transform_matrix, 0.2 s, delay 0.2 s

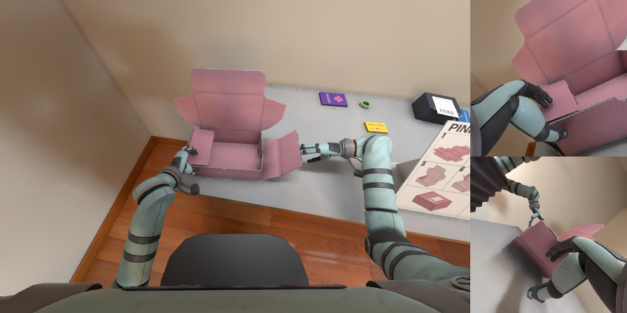R 436 -252 68, 13 59 -80, 7 80 60, 60, tips 13 3 104, 18 75 105, 4 76 105. L 409 131 87, 38 -30 -87, -92 -14 -36, 49, tips 12 -8 104, 18 -69 105, 3 -70 105. Base. Head 0 52. Camera 123 -3 583, 53 0 -85, -1 -100 0
right matrix: -0.989 0.075 0.126 0.436 0.135 0.800 0.585 -0.252 -0.057 0.596 -0.801 0.068; gripper: 0.060; thumb: 0.013 0.003 0.104; index: 0.018 0.075 0.105; middle: 0.004 0.076 0.105
left matrix: 0.012 -0.923 0.385 0.409 -0.943 -0.139 -0.303 0.131 0.333 -0.359 -0.872 0.087; gripper: 0.049; thumb: 0.012 -0.008 0.104; index: 0.018 -0.069 0.105; middle: 0.003 -0.070 0.105
base: 0.000 0.000 0.000
head: -0.007 0.902

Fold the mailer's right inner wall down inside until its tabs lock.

right matrix: -0.989 0.069 0.133 0.442 0.141 0.732 0.666 -0.191 -0.051 0.677 -0.734 0.088
left matrix: 0.023 -0.932 0.361 0.410 -0.942 -0.142 -0.305 0.131 0.335 -0.333 -0.881 0.078; gripper: 0.045; index: 0.017 -0.069 0.105; middle: 0.001 -0.062 0.106
